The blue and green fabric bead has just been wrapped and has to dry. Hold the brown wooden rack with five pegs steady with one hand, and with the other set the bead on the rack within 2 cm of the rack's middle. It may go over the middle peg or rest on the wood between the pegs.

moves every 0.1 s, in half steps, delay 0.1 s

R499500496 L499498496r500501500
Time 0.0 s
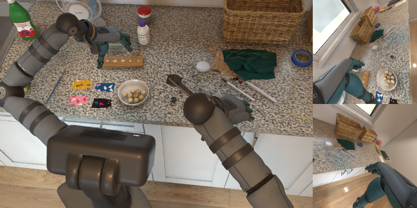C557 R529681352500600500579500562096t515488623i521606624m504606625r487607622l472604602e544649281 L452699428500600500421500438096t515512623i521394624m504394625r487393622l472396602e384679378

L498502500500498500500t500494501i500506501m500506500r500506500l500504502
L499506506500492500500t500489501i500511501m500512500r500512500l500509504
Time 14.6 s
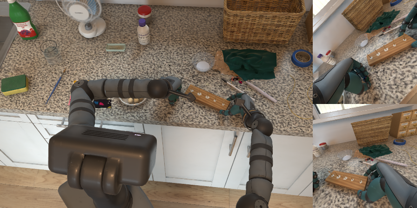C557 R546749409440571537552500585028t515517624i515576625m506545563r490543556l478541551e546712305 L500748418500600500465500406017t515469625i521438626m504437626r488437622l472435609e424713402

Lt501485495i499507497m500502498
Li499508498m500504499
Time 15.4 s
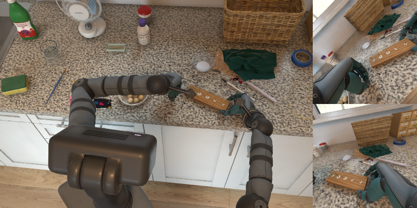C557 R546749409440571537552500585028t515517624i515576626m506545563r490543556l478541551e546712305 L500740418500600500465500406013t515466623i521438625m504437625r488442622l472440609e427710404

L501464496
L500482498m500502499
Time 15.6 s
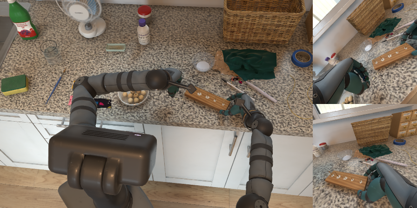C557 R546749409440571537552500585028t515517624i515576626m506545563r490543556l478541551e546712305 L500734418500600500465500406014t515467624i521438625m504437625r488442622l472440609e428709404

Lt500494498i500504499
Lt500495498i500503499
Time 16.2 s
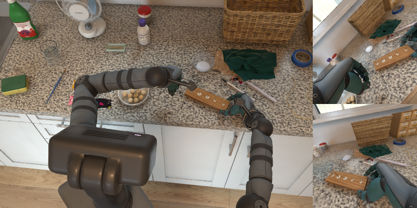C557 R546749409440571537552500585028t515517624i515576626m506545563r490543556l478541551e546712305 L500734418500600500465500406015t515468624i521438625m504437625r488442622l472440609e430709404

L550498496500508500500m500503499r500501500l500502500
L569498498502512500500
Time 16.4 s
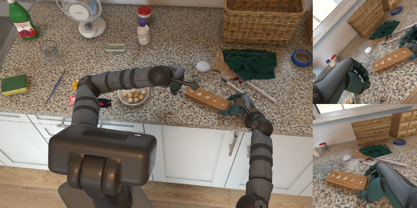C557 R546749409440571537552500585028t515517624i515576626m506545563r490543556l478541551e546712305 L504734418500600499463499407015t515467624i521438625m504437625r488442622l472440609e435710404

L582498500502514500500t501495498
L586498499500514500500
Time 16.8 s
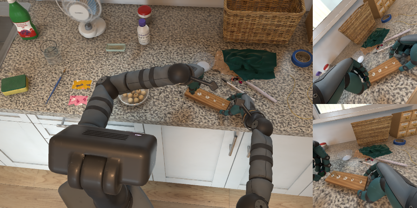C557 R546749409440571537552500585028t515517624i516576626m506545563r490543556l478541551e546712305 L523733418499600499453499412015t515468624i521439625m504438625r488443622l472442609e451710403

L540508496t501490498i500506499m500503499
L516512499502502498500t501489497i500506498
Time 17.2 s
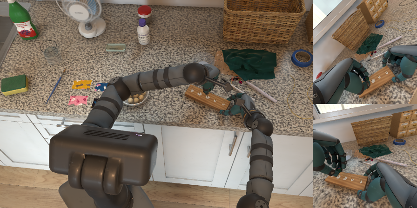C557 R546749409440571537552500585028t515517624i516576626m506545563r490543556l478541551e546712305 L531735418500600500449500414013t515467624i522439625m504437625r488443622l472442609e454710402

L499500496t500495499i499504499
Lt500497499i499503499m500502499
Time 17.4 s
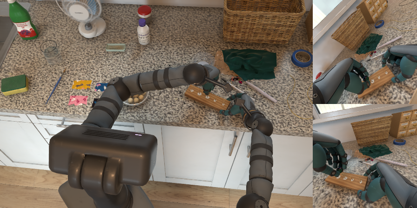C557 R546749409440571537552500585028t515517624i516576626m506545563r490543556l478541551e546712305 L531735418500600500449500414014t515467624i521439625m504438625r488443622l472442609e454710402

hold
hold
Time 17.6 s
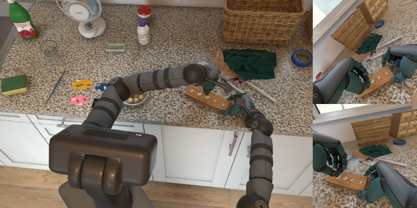C557 R546749409440571537552500585028t515517624i516576626m506545563r490543556l478541551e546712305 L531735418500600500449500414014t515468624i521439625m504438625r488443622l472442609e454710402

L499500496i500502500m501501500
L499504496t501495499
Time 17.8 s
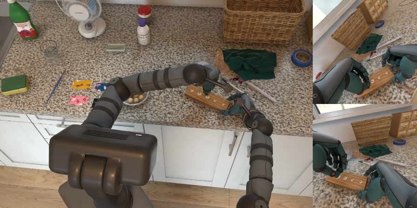C557 R546749409440571537552500585028t515517624i516576626m506545563r490543556l478541551e546712305 L531736418500600500449500414015t515468624i521439625m504438625r488443622l472442609e454711402

L501508496
L499510496i500503499
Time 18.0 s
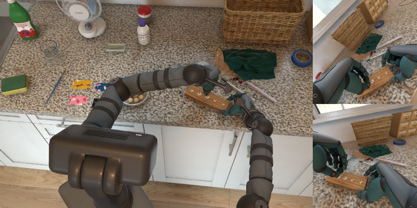C557 R546749409440571537552500585028t515517624i516576626m506545563r490543556l478541551e546712305 L531737418500600500449500414015t515468624i521438626m504437625r488443622l472442609e454711402

L499512496t500496499m500502499
L500516498
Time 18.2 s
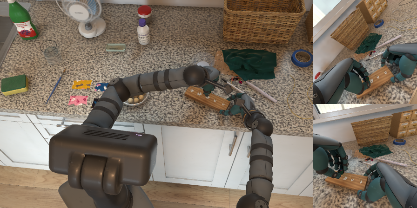C557 R546749409440571537552500585028t515517624i516576626m506545563r490543556l478541551e546712305 L531738418500600500449500414015t515468624i521439626m504437625r488443622l472442609e454712402

L500522498
L497526496
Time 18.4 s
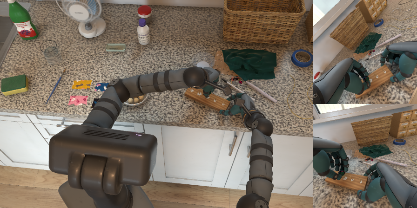C557 R546749409440571537552500585028t515517624i516576626m506545563r490543556l478541551e546712305 L531741418500600500449500414015t515468624i521439625m504437625r488443622l472442609e453713402

L497522496
L499516496
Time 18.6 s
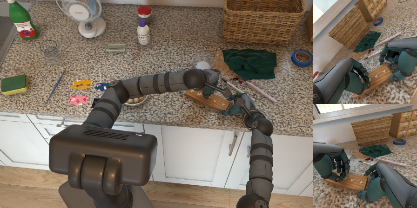C557 R546749409440571537552500585028t515517624i516576626m506545563r490543556l478541551e546712305 L531743418500600500449500414015t515468624i521439625m504437625r488443622l472442609e453714401

L500508498t500498500i500501500m500501500
Lt500501500i500499500m500499500
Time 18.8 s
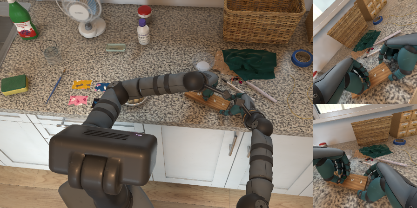C557 R546749409440571537552500585028t515517624i516576626m506545563r490543556l478541551e546712305 L531744418500600500449500414015t515468624i521439625m504437625r488443622l472442609e453715401

Lt500501500r500499500l500499500
L499500496t500502500i500498500m500498500r500498500l500498500
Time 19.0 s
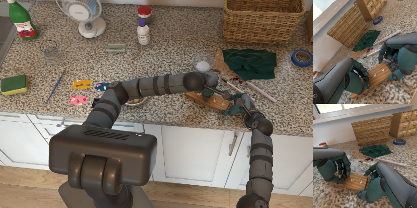C557 R546749409440571537552500585028t515517624i516576626m506545563r490543556l478541551e546712305 L531745418500600500449500414017t515469625i521438626m504437625r488443622l472442609e452715401

Lt500502500i500497500m500497500r500497500l500497500
Lt500504500i500496500m500496500r500495500l500495500
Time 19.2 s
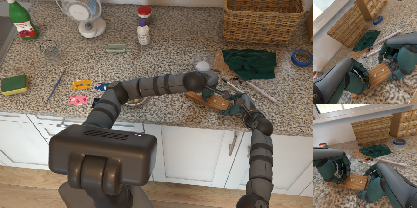C557 R546749409440571537552500585028t515517624i516576626m506545563r490543556l478541551e546712305 L531745418500600500449500414019t515470625i521437626m504435625r488442622l472440609e452715401

Lt500508500i500492500m500493500r500491500l500491500
Lr500491500l499488500
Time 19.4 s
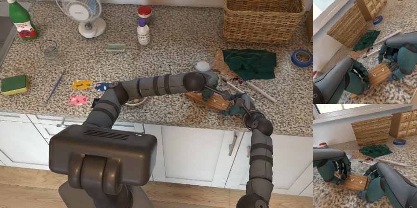C557 R546749409440571537552500585028t515517624i516576626m506545563r490543556l478541551e546712305 L531745418500600500449500414023t515472625i521435626m504433625r488439622l472438609e453715401

Lr500490500l501491500
Lt500501500l501494500
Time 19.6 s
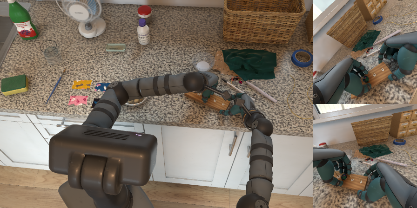C557 R546749409440571537552500585028t515517624i516576626m506545563r490543556l478541551e546712305 L531745418500600500449500414033t515477625i521429626m504429625r488433622l472430609e453715401

Ll501498500
hold
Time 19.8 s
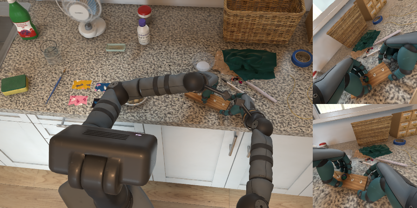C557 R546749409440571537552500585028t515517624i516576626m506545563r490543556l478541551e546712305 L531745418500600500449500414034t515478625i521429626m504428625r488428622l473426609e453715401

hold
Rt502513498i501487498 Lt500503500i500497500m500497500r500497500l500497500
Rt500503500i500497500 Lt500509500i500492500m500492500r500492500l500491500
Rt500499500i500501500 Lt500514500i500487500m500487500r500487500l500486500
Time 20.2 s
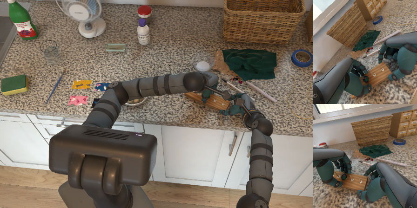C557 R546749409440571537552500585029t515517624i515576626m506545563r490543556l478541551e546712305 L531745418500600500449500414037t515479625i521427626m504427625r488426622l473425610e453715401

Rt500499500i500501500
Rt500498500i500502500
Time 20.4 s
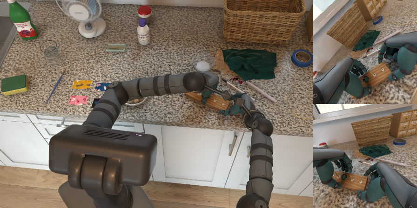C557 R546749409440571537552500585031t515515624i515578626m506545563r490543556l478541551e546712305 L531745418500600500449500414054t515487625i521419626m504419625r488418622l472415610e453715401

Rt500498500i500502500
Rt500493500i500507500m500499503r500499502l500499501
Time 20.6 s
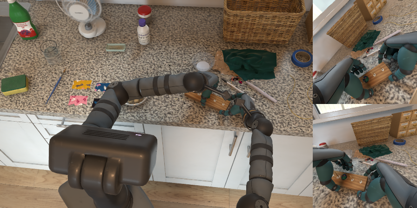C557 R546749409440571537552500585033t515514624i515579626m506545563r490543556l478541551e546712305 L531745418500600500449500414061t515492625i521415626m504415625r488415622l473412609e453715401

Rm500499506r500500504l501497503
Rr500499504l501498505
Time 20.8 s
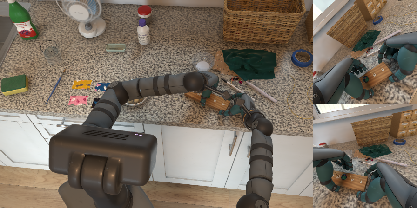C557 R546749409440571537552500585039t515510624i515584626m506544565r490543558l478540552e546712305 L531745418500600500449500414062t515492625i521415626m504415625r488415622l473412609e453715401

Rm500500506r500497504
R501496494t500498500i500502500m500500506r500497504l500500502 L500500498
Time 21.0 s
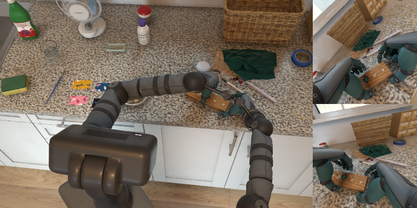C557 R546749409440571537552500585041t515508624i515585626m506544569r490542560l479539555e546712305 L531745418500600500449500414062t515492625i521415626m504415625r488415622l473412609e453715401

R508486488t500498500r500500503l500501503 L496508499
R521470481m500500503r500501503 L494514499
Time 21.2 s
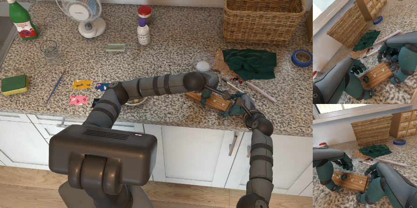C557 R547748409440571537552500585043t515507624i515587626m506543573r490540563l478539556e547712305 L530746419500600500449500414062t515492625i521415626m504415625r488415622l473412609e452715401

R535448472r500500502l500500503 L492516502
R545432468r500500502 L494514501t500497500i500503500m500504500r500504500l500502500
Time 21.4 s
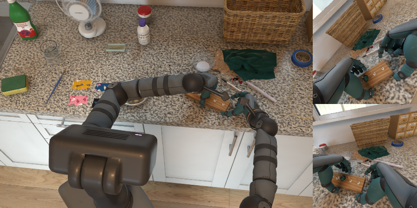C557 R553741405440571537552500585044t515506624i515587626m506543574r490541565l478539559e549709303 L530748419500600500449500414062t515492625i521415626m504415625r488415622l473412609e451716401

R537418472 L496506499t500491500i500509500m500509500r500509500l500508500
R526420478500498500500r500500501l501500501 Lt500498500i500501500m500501500r500506500l500506500
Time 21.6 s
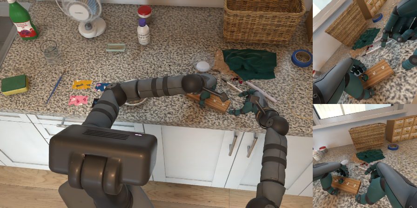C557 R557731403440571537552500585044t515506624i515587626m506543574r490541565l478539559e551705301 L529748419500600500449500414052t515487625i521420626m504421625r488420622l473417610e450716401

R513440485 Lt501488499i499506500m500503500r500505500l500506499
R506462491 Lt502476495i499512498m500506498r500504500l500504499
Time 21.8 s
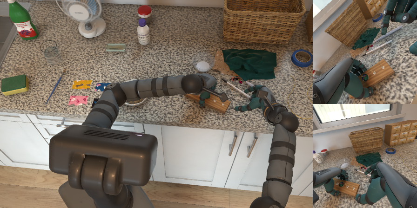C557 R558726402439571536551500586044t515506624i515587626m506543574r490541566l479539560e552701301 L529748419500600500449500414048t515484624i521421626m504420625r488422622l473420609e450716401

R501482494 L500500498t503465491i499519497m500511498l500504500
R499494494 Lt502470491r500505499
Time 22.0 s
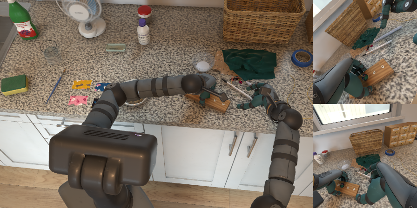C557 R558724402439571536551500586044t515506624i515587626m506543574r490541566l479539560e552700301 L529749419500600500449500414045t516481624i521422625m504422625r488422622l473422609e450716401

Lt502471492i500519496m500511498r500505499l500504500
Lt501474493i500517496m500510498
Lt500477495i500515498m500509499
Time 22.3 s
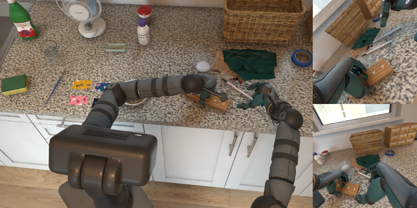C557 R558724402439571536551500586044t515506624i515587626m506543574r490541566l479539560e552700300 L529749419500600500449500414044t516481624i521422625m504422625r487422622l473425609e450716401

Lt500481496i500512498m500507499r500503500
L499488496t499484497i500510499m501505499
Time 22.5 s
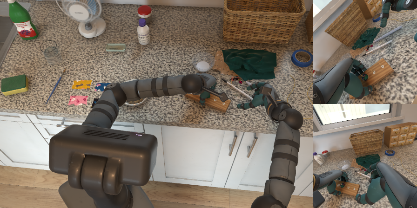C557 R558725402439571536551500586044t515506624i515587626m506543574r490541566l479539560e552700300 L529749419500600500449500414044t516482624i521422625m504422625r487423622l473426609e450716401

L499474496t499486498i500509499
L499460496t499488498i500508499m500504499
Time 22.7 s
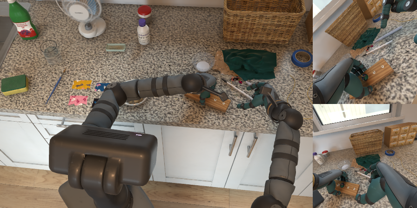C557 R558725402439571536551500586044t515506624i515587626m506543574r490541566l479539560e552700300 L529745419500600500449500414045t515483624i521423625m504423625r487423622l473426609e451715401

L499456496
L500466498
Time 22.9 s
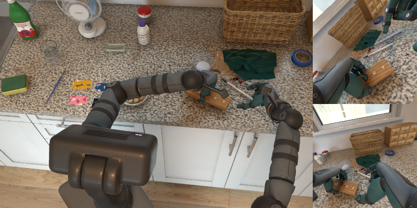C557 R558725402439571536551500586044t515506624i515587626m506543574r490541566l479539560e552700300 L529742419500600500449500414045t515483624i521423625m504423625r487423622l473426609e452714402

L500484498t499486498
Lt499485497i500508499
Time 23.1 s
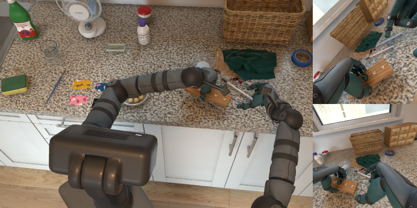C557 R559725402439571536551500586044t515506624i515587626m506543574r490541566l479539560e552700300 L529740419500600500449500414045t515483624i521423625m504423625r487423622l473426609e452713402

hold
hold
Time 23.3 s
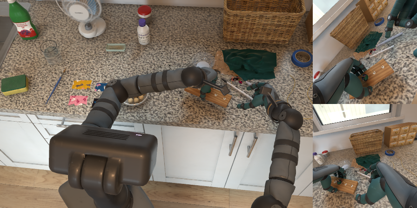C557 R559725402439571536551500586044t515506624i515587626m506543574r490541566l479539560e552700300 L529740419500600500449500414045t515483624i521423625m504423625r487423622l473426609e452713402

Lt500484497i500509499m501505499
L496498499t500483497
L485498507500498500500
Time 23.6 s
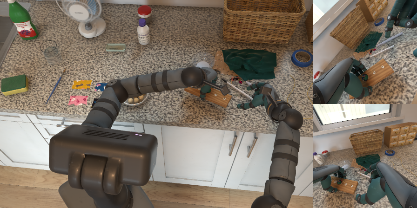C557 R558725402439571536551500586044t515506624i515587626m506543574r490541566l479539560e552700300 L529740419500600500449500414045t515483624i521423626m504423625r487423622l473426609e452713402

L473498518500496500500
L454498534500492500500
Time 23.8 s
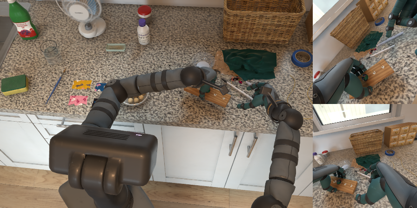C557 R559725402439571536551500586044t515506624i515587626m506543574r490541566l479539560e552700300 L526740422500600500451500413045t515483624i521423626m504423625r487423622l473426609e449713403

L436498546500488500500e449488511
L421498555500486500500
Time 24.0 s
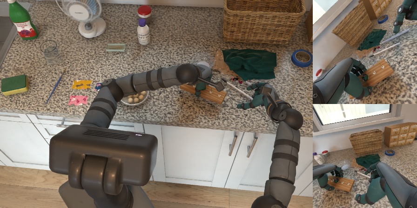C557 R559725402439571536551500586044t515506624i515587626m506543574r490541566l479539560e552700300 L522740426500600500454500411045t515483624i521423626m504423625r487423622l473426609e443712404

L414498561500484500500
L412498559500484500500
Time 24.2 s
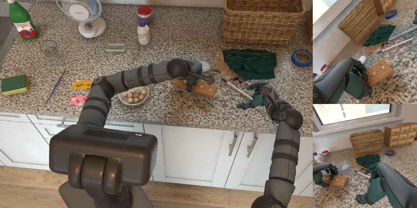C557 R558725402439571536551500586044t515506624i515587626m506543574r490541566l479539560e552700300 L510740434500600500460500408045t515483624i521423626m504423625r487423622l473426609e435710404

L409496555500484502500
L407496552502482502500
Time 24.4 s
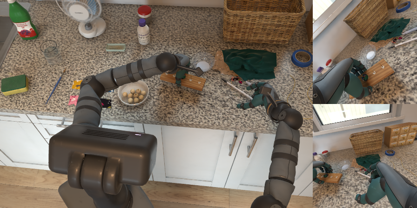C557 R558725402439571536551500586044t515506624i515587626m506543574r490541566l479539560e552700300 L502740439500600500464500407045t515483624i521423626m504423625r487423622l473426609e427709404

L404498548502482500500
L401498543500484500500
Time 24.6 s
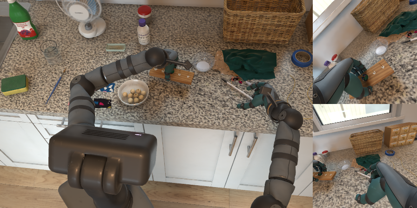C557 R558725402439571536551500586044t515506624i515587626m506543574r490541566l479539560e552700300 L489740447500600500473500404045t515483624i521423626m504423625r487423622l473426609e419706403

L400498539500484500500
L399498535500484500500
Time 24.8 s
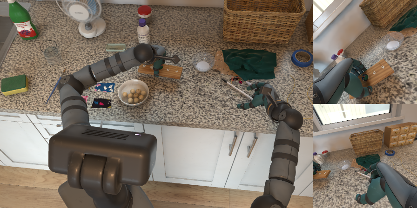C557 R558725402439571536551500586044t515506624i515587626m506543574r490541566l479539560e552700300 L478740452500600500478500402045t515483624i521423626m504423625r487423622l473426609e410702400

L401498533500484502500
L404502530500484502500
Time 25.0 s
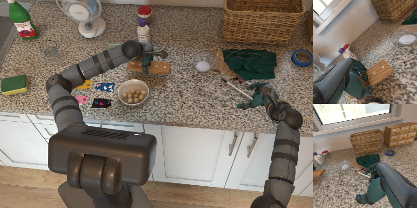C557 R558725402439571536551500586044t515506624i515587626m506543574r490541566l479539560e552700300 L467740456500600500485500401045t515483624i521423626m504423625r487423622l473426609e404697398

L419512523500486500500
L448528513
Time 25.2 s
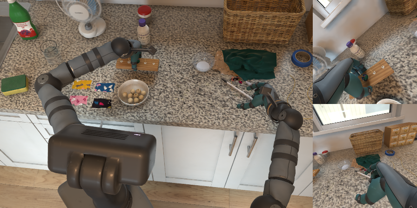C557 R558725402439571536551500586044t515506624i515587626m506543574r490541566l479539560e552700300 L457741459500600500490500400045t515483624i521423626m504423625r487423622l473426609e399692395

L478538502502496500500
L494532499
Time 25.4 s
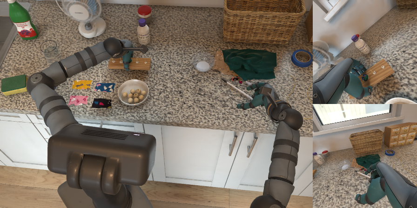C557 R558724402439571536551500586044t515506624i515587626m506543574r490541566l479539560e552700300 L455745460500600500491500400045t515483624i521423626m504423625r487423622l473426609e398691394

L500518498500500500500t500489498i500506499m500503499
L499506496t500497500i500501500m500501500r500501500
